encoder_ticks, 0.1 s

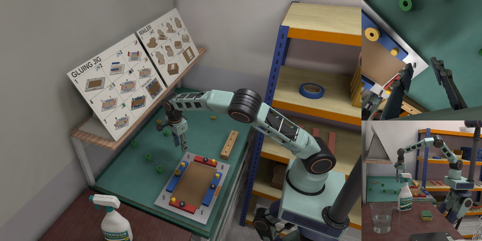R joints -25 48 -41 78 24 66 101, 599 -23 112, -6 -12 -99, 89 -46 0, 46. Torso joints 367. Base. Camera 186 829 1010, 34 -71 -62, -91 -41 -3
1760,2598,1586,2940,2324,2799,3201,46,367,0,0,2048

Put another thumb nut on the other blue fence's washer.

1814,2607,1608,2914,2262,2759,2982,47,367,0,0,2048
